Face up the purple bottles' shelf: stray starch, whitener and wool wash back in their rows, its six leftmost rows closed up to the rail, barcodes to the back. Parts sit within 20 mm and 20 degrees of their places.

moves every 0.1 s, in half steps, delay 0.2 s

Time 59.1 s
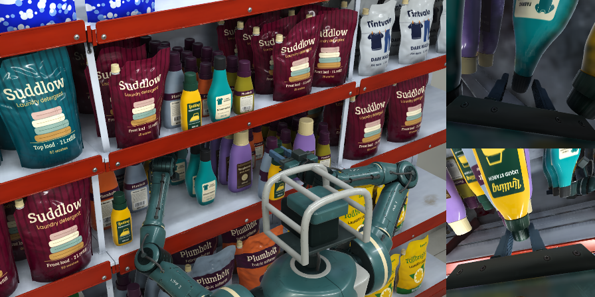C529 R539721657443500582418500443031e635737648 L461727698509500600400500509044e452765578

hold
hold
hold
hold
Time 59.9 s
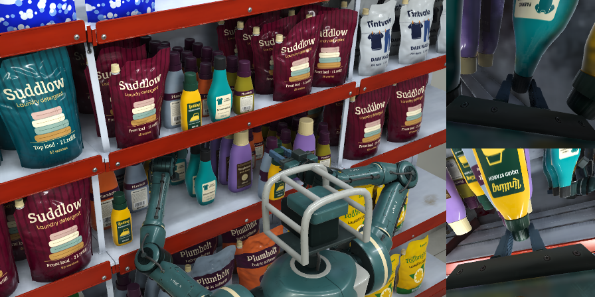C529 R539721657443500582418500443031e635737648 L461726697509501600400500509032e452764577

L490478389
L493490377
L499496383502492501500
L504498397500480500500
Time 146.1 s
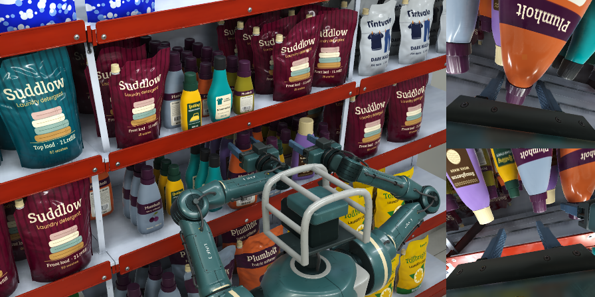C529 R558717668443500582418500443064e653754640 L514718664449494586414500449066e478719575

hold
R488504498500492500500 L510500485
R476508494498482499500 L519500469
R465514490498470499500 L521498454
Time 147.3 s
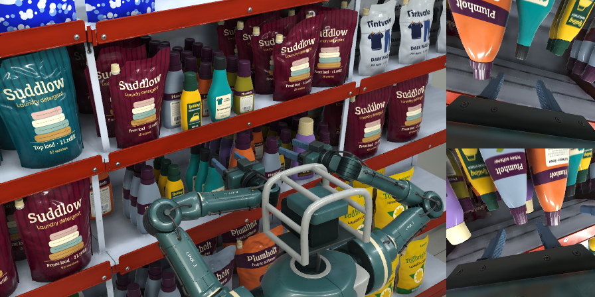C529 R548721665423500563437500423064e655758639 L495717635446494584416500446066e457717555

L388500422500494500500e422544388
L388500422500494500500e432554383
R500500500 L387500424500494500500e443562375
L384500429499494497500
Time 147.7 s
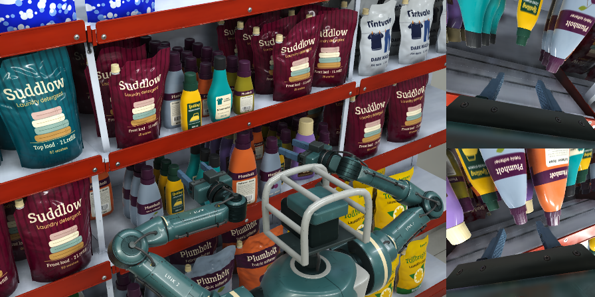C529 R548721665423500563437500423064e655758639 L471717619443494582418500443066e440726531

L383500440499494497500
L381500464500494500500
L380500490
L383500525500496500500e495534472
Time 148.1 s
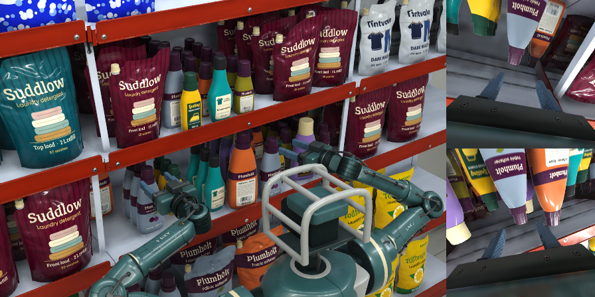C529 R548721665423500563437500423064e655758639 L446717606439495579420501439066e433742508

L392500555e495512509
L404500582502498501500e493498542
L417502596e494490565
L434502591
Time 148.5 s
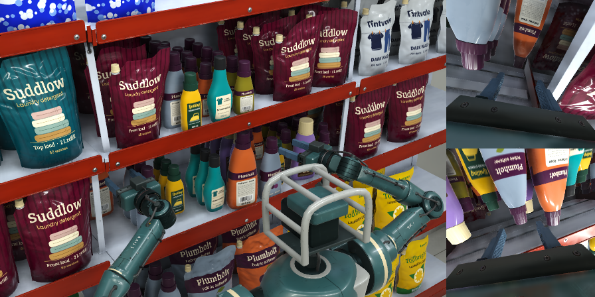C529 R548721665423500563437500423064e655758639 L423717617438495578422501438066e431747508

L448500577500500500500
L466500554
L481500535
L493498517
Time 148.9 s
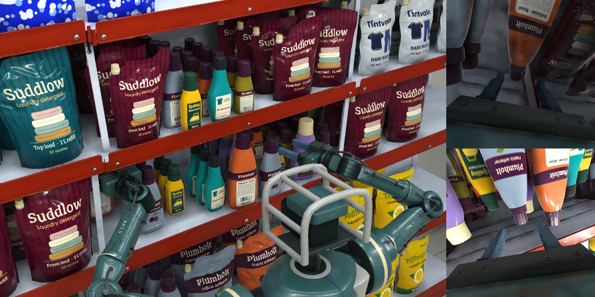C529 R548721665423501563437500423064e655758639 L411718633438495578422500438066e430745520

hold
hold
hold
hold
hold
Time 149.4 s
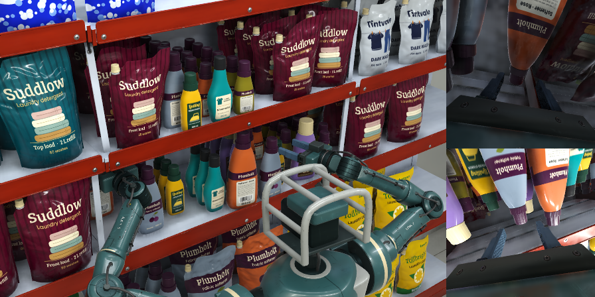C529 R548721665423500563437500423064e655758639 L410717635438495578422501438066e431745522

R499502502
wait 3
R489500508 L493500512
R476498519 L483500527
R462500532 L471502544499498502500e505490537
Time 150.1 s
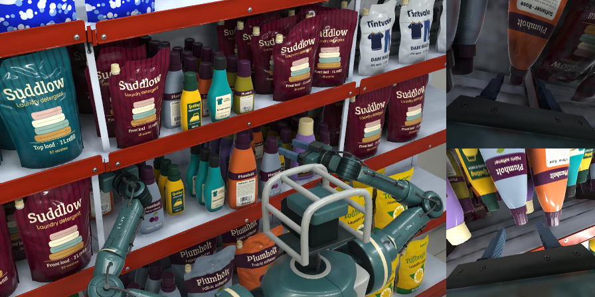C529 R548721666423500563437500423064e655758639 L410717635438495578422501438066e431745522

R455498537502500501500 L465502551e507488545
R457498536 L467498548500500500500
R466500529 L472500537
R476500519 L482500524
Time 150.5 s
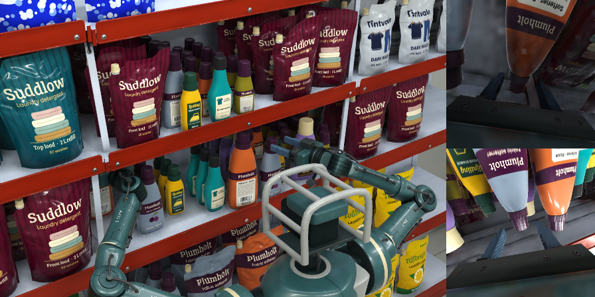C529 R539720672423500563437500423064e648754645 L404718645437494578422500437066e432744531

R487498511 L491500516
L496500507
R499500502
hold
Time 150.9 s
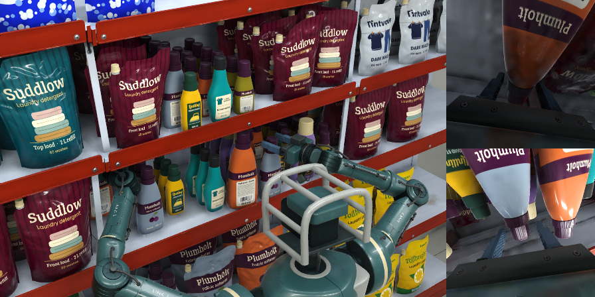C529 R535720676423500563437500423064e645753647 L400718650437495578422500437066e432744535

R500500500500500500460 L500500500500500500460
R501500498500500500460 L500500500500500500460
R501500498500500500460 L500500500500500500460
R500500500500500500460 L500500500500500500460
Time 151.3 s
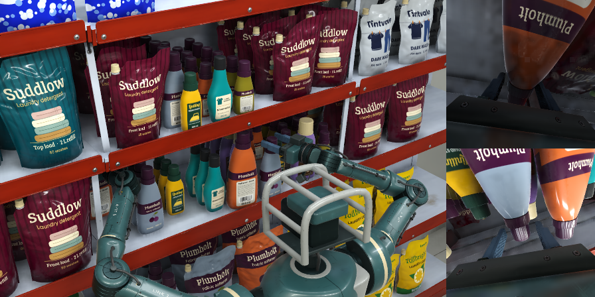C529 R535720676423500563437500423052e645753647 L400718650437495578422500437054e432744535

R500500500500500500460 L500500500500500500490
R500500500500500500466 L502500501500500500490
L502500501500500500490
hold
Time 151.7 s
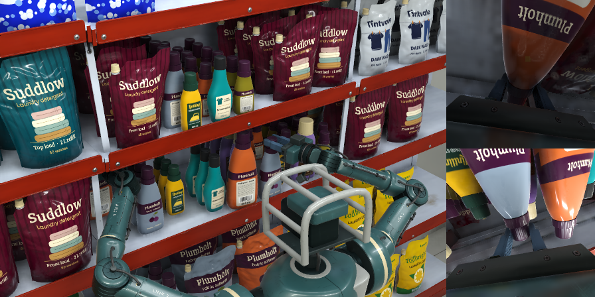C529 R535720676423500563437500423032e645753647 L400718650437495578422500437049e432744535

hold
hold
hold
R500486500 L507488492
R503472499 L515478481
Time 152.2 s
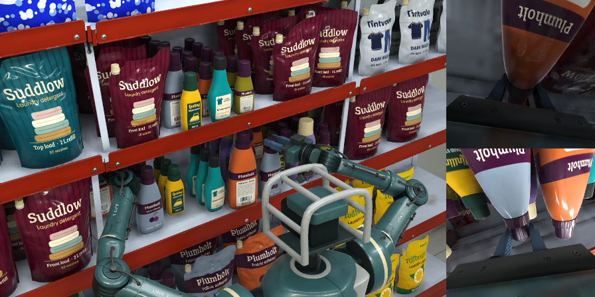C529 R535720676423500563437500423032e645753647 L400718650437495578422500437049e432744535

R513462489 L534468450
R527464476 L553462422e496488436
R538476460 L568470403e496494420
R540490449 L572480396e497504418
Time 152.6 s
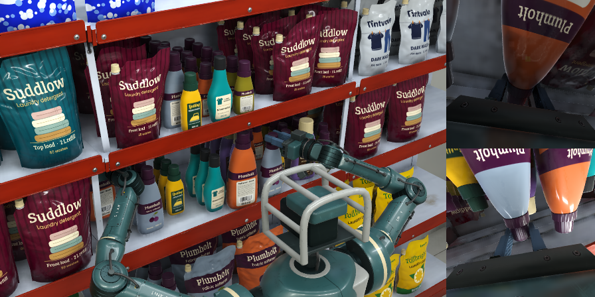C529 R537715674423500563437500423032e645752646 L406714641437496578422500437049e432742527

R519496442502498501500 L575488393e499512419
R489496432 L575490393e503512424
R451498420500498500500e454450520 L573492392e506512428
R424496414500498500500e422426530 L572492391502500501500e509516430
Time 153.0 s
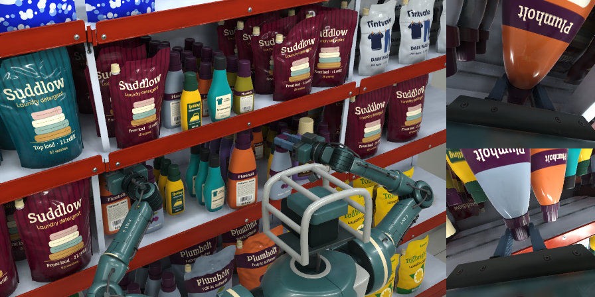C529 R541714662422500563437501422032e647751644 L422712618437496578422500437049e432744510

R407496416e397418530 L567494391e510516432
R399498421499496502500e382420524 L558492395502498501500
R398498425e375424511 L533490407502494501500
R399498426502496501500e372428496 L505488421502492501500
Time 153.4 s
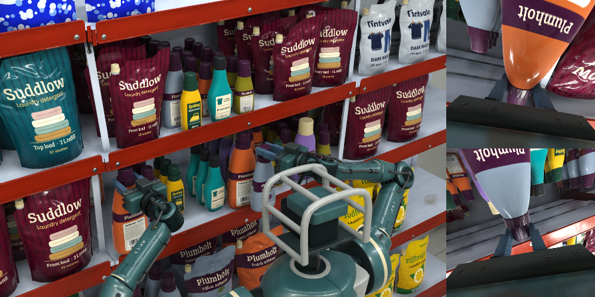C529 R522714645421500561439500421032e626734650 L436712596437496577422500437049e434748496

R398498425e372436484 L478488433502490501500
R398498425500498500500e371444472 L464486441502488501500
R397498425500498500500e377454462 L468488455502490501500
R399496426500496500500e384464454 L481490473502494501500
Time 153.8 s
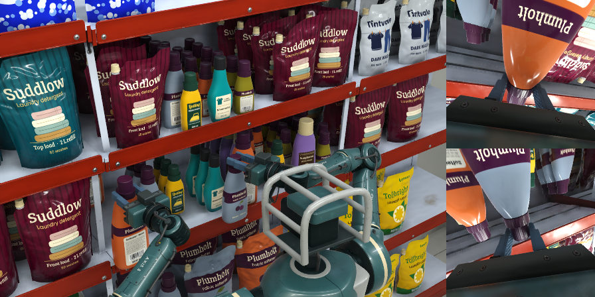C529 R500714629420500560440500420032e599720647 L433710581431496573427500431049e436753487

R401498427e389472448 L493494487
R404500431500496500500e399480444
R418500438e417488447 L501496498502500501500
R436498451e436496455
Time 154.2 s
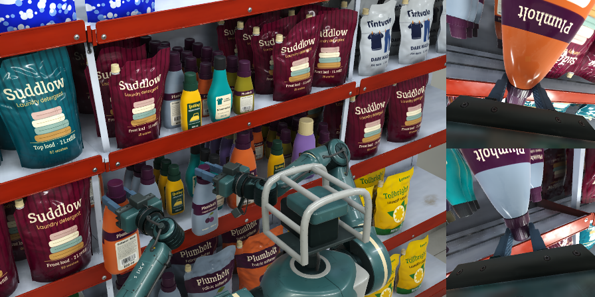C529 R478714613419500559441500419032e574714636 L430710577429496571429500429049e437755485

R457496467502498501500e457498470
R474496481e476500482
R490496492e490500492
R499498497e499500497
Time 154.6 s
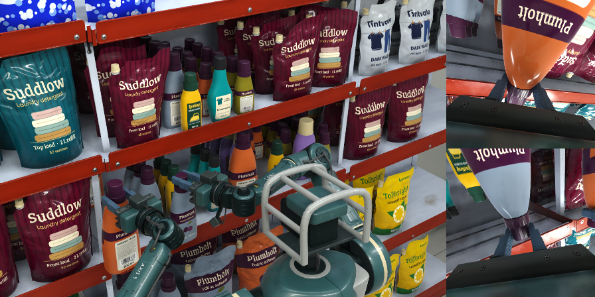C529 R467714605418500558442500418032e564713628 L430710577429495571429500429049e437755485

hold
hold
hold
hold
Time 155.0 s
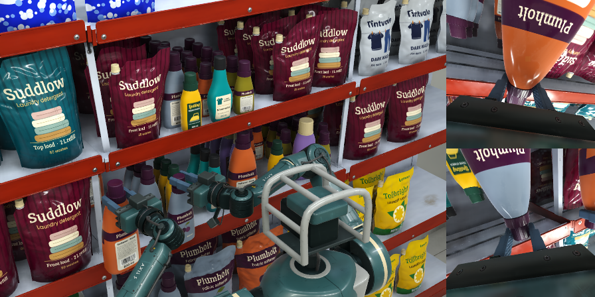C529 R467714605418500558442501418032e564713628 L430710577429495571429500429049e437756485

R503496499 L503494499
R504494500 L503492499
hold
hold
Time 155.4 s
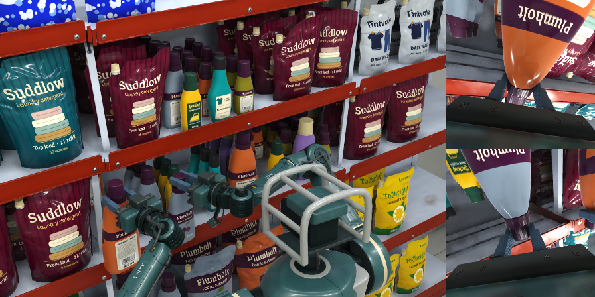C529 R467714605418500558442501418032e564713628 L430709577429495571429500429049e437755485

R501498498
hold
hold
Le497502505
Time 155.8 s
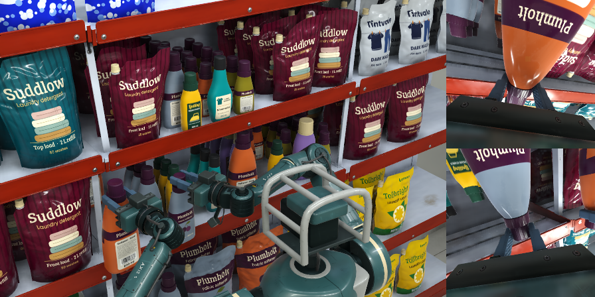C529 R467714605418500558442501418032e564713628 L430709577429495571429500429049e437755485

hold
L503498499501500503500e494508510
Le492510514
hold
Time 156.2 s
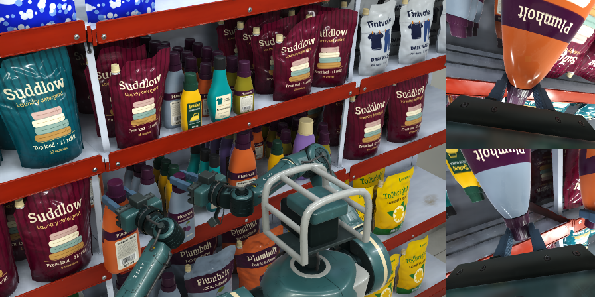C529 R467714605418500558442501418032e564713628 L430709577430495571429500429049e436756486

Le492508514
hold
Le490508522
Le488512525
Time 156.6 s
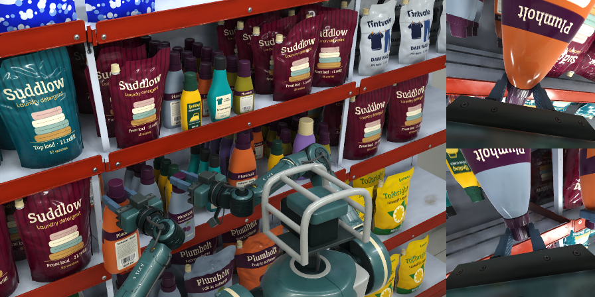C529 R467714605418500558442501418032e564713628 L430710577430495571429500430049e435758489

hold
L502496501500498500500e485512535
L504490497e487510532
Le492508518
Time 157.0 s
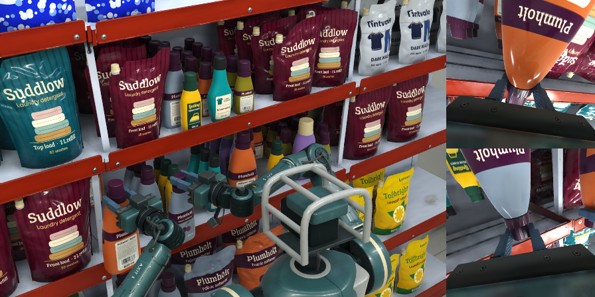C529 R467714605418500558442501418032e564713628 L430709577429495571429500429049e433760493

hold
hold
hold
hold
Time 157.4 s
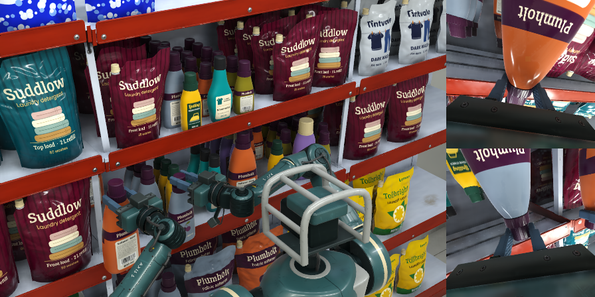C529 R467714605418500558442501418032e564713628 L430709577429495570430500429049e432761496

Re486518513
Re469542526
Re461556529
Re459560525
